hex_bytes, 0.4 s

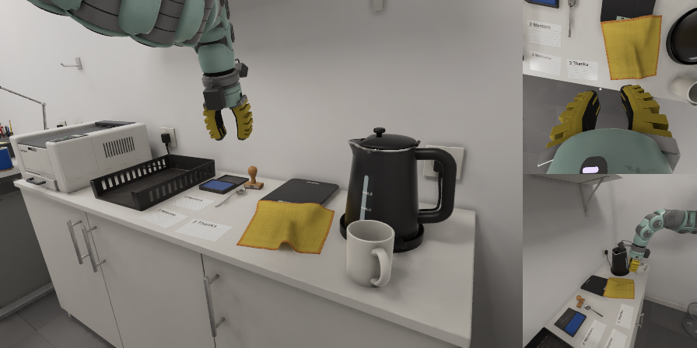R -70 122 635, 7 97 22, 97 -1 -26, 32. Camera 380, -2 32 95, 100 7 0

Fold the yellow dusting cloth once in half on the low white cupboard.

7997FC9B7800800800A66
